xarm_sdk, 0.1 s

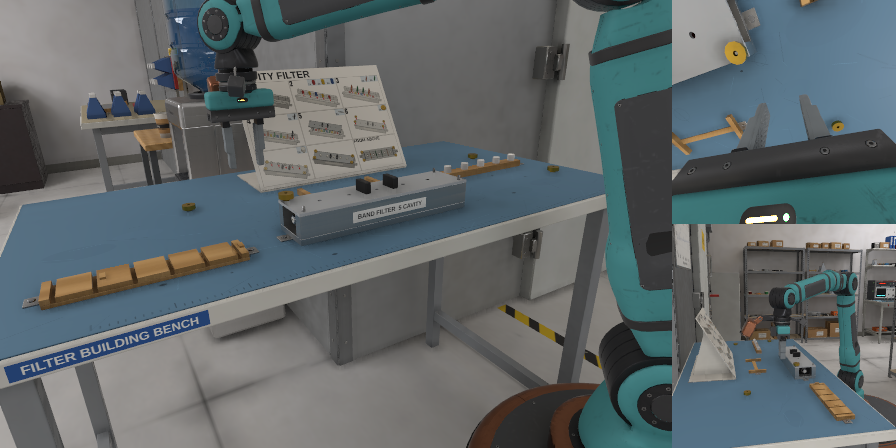R 398 604 123, 0 -1 -100, -26 96 0, 40. Camera -412 554 295, 93 -13 -36, -15 -99 -4
arm.set_servo_cartesian([398.3, 603.5, 123.0, -179.7, -0.2, -164.8])
arm.set_gripper_position(308)

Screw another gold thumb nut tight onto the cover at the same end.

arm.set_servo_cartesian([413.1, 622.0, 117.2, -179.9, -0.1, -135.8])
